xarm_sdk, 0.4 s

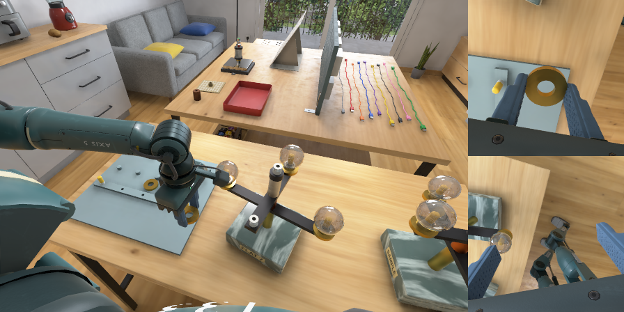R 330 -441 371, -1 -1 -100, -78 -62 1, 110. L 323 275 131, 0 0 -100, -100 -9 0, 42. Base. Head 28 42. Camera 103 39 583, 66 35 -67, 47 -88 0
right.set_servo_cartesian([330.0, -440.5, 371.2, 179.2, 0.1, -51.7])
right.set_gripper_position(850)
left.set_servo_cartesian([322.7, 274.6, 131.3, -179.9, -0.2, -84.7])
left.set_gripper_position(326)
base.move(0.0, 0.0, 0.0)
head.move(27.9, 42.1)

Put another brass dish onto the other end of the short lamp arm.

right.set_servo_cartesian([330.0, -440.6, 370.8, 179.2, 0.1, -51.7])
left.set_servo_cartesian([320.1, 214.4, 190.0, -180.3, 0.3, -53.5])
left.set_gripper_position(300)
base.move(0.2, 0.1, 0.0)
